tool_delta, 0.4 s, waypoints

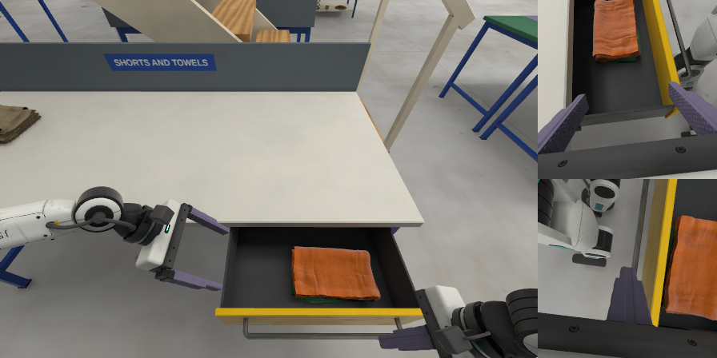R 239 546 38, -34 94 0, 0 0 100, 0. L -116 505 196, 62 79 0, 1 0 -100, 121. Base. Head 0 49. Camera 1355, 0 76 65, 100 0 0

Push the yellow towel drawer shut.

R498483519500500500501 L451495481499515500507 B500500500
